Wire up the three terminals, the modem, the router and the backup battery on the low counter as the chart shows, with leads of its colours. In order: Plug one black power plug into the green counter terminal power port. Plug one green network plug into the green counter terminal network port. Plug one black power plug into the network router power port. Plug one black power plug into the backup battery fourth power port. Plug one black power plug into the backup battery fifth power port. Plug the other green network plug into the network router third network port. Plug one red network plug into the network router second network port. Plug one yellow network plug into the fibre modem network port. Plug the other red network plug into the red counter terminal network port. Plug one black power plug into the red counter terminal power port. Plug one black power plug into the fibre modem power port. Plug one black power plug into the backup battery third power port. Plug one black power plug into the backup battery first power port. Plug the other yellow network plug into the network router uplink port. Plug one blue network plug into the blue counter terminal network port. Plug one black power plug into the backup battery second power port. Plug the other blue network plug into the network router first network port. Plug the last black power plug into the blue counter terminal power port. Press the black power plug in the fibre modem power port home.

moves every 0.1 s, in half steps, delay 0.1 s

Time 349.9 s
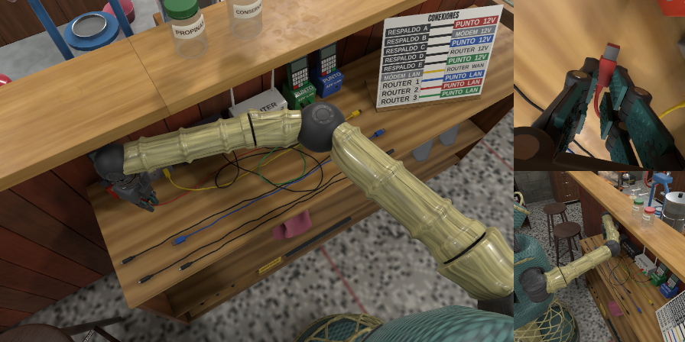C561 R412723347500600500544500590014e532659365

R487502496502562501500e488504490
R485500500502556501500
R482506503499548502500
R475512514499534502500
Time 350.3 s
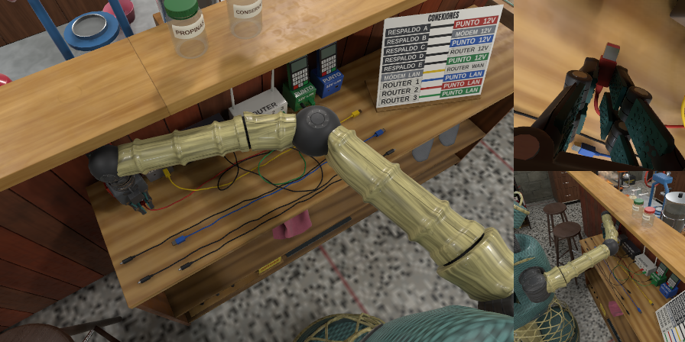C561 R409723347500600500579500562014e528659362

R470520525500520500500
R472518523500510500500e476516476
R481512515e486514485
R491504510e492510493
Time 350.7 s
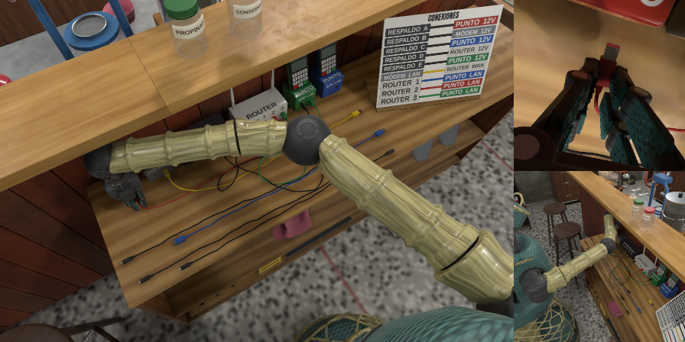C561 R403727351500600499587500550014e523661358

hold
hold
hold
hold
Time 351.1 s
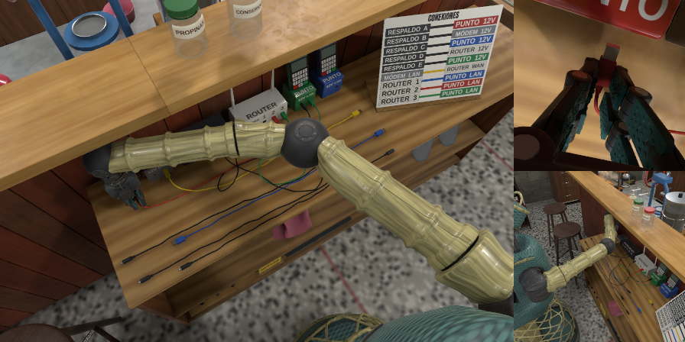C561 R402727352500600500586500550014e522663357

hold
hold
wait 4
R494498505e495510494
R486498511498500501500
